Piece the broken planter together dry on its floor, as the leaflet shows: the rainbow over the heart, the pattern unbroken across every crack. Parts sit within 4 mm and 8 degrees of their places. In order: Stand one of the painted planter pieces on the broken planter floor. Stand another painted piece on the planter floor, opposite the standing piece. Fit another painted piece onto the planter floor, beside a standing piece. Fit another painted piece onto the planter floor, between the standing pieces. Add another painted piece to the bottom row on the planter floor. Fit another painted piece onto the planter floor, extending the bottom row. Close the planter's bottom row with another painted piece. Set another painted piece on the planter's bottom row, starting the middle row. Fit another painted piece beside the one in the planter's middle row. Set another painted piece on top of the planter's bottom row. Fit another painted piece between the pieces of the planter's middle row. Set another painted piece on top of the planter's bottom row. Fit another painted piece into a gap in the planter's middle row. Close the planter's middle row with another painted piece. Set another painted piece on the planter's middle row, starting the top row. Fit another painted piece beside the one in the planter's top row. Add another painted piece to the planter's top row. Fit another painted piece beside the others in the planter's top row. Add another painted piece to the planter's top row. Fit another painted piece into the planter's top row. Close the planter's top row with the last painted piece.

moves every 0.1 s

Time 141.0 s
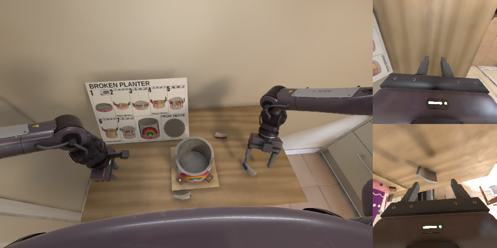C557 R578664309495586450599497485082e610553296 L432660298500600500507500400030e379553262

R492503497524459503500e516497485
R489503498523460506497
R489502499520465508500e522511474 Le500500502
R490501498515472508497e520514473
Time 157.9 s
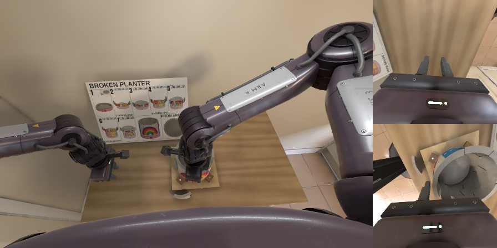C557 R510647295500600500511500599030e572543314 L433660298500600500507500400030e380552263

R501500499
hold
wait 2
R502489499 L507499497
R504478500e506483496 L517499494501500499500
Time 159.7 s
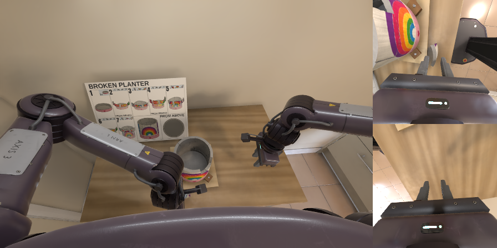C557 R572654310499600499511501599030e626551273 L498664278512598515509514401030e426572301

R501515501 L498500499
R499504500
hold
hold
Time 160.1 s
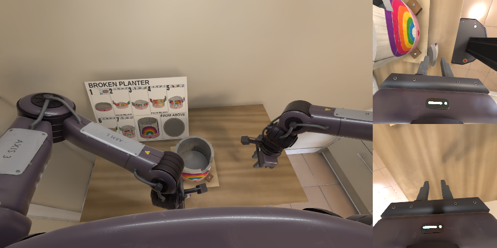C557 R574659310500600500511500599030e626552274 L498663278513598515509514401030e427572301

hold
hold
R498499499 L498500499
R497499499 L497500499
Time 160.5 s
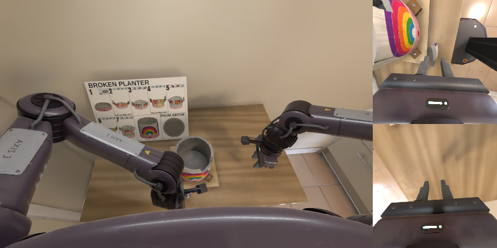C557 R574659310500600500511500599030e626552274 L498663278512598515509514401030e427572301

hold
hold
hold
L501505500499500500500
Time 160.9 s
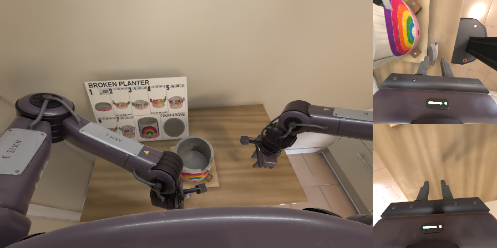C557 R574659310500600500511500599030e626552274 L498663278512598515509514401030e427572300

L502510500498500500500
L502515500498500500500
L502518501498500500470
L501517500
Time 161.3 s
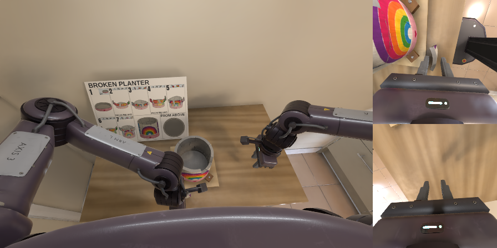C557 R574659310500600500511500599030e626552274 L499670279512599512509511401030e427575300

L501512500
L500506500
hold
hold
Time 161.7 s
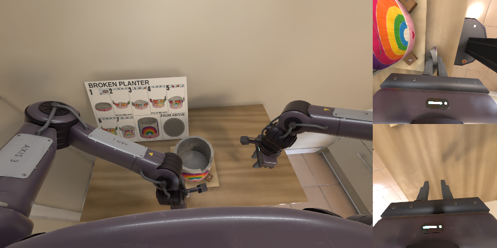C557 R574659310500600500511500599030e626552274 L500673279512599512509511401010e427576299

hold
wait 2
L499488499
L499472499
L500451499
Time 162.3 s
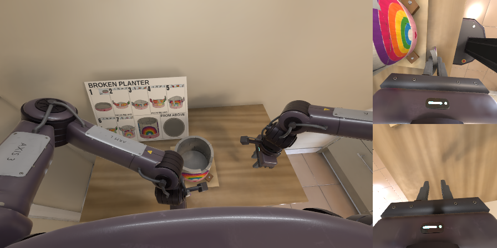C557 R574659310500600500511500599030e626552274 L500667279513599512509510401010e427573300

L504435501500497500500e513447514
L521429512497485502500e541416518
L539433522494471505500e560405508
L550452529492462506500e561428496
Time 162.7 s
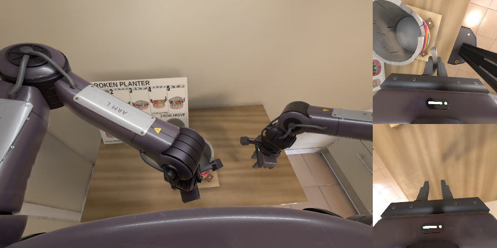C557 R574660310500600500511500599030e626552274 L509639285507599510532507405010e442543305

L553476533491460505500e552467493
L538505528493470502500e537502497
L518526519496482500500
L505531509499492499500
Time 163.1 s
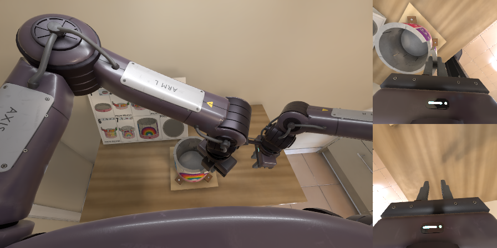C557 R573660310500600500511500599030e625552275 L525639297499600500570500429010e458539304

L500526502e506523502
Re501502499 L499515498
hold
hold
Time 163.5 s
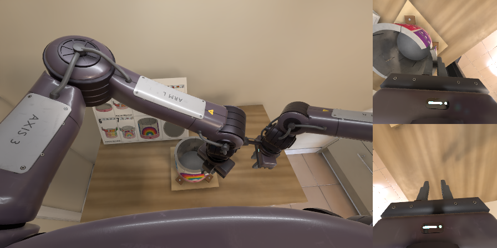C557 R573660310500600500511500599030e626553274 L526646297500600500571500430010e460545304

hold
L497499501
L496499502
L495499502499499501500
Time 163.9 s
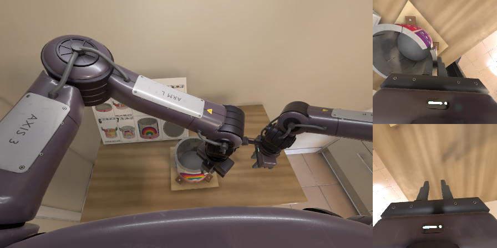C557 R573660310500600500511500599030e625553274 L525646298500600500571500430010e459545304

L494500503
L494501503
L495501503499500500500
L496501502
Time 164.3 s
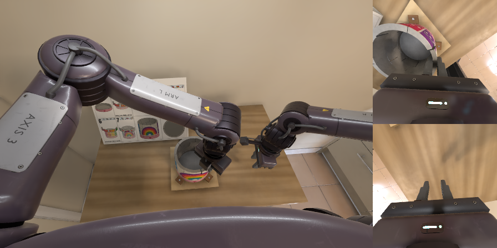C557 R573660310500600500511500599030e625553274 L523647300499600499572500431010e457545305

L497501500
L498501499
L499501499500500500520
hold
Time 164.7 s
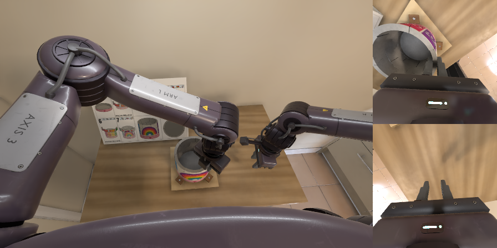C557 R573660310500600500511500599030e626553274 L523647300499600498572499431010e457545305

L499501499
hold
hold
hold
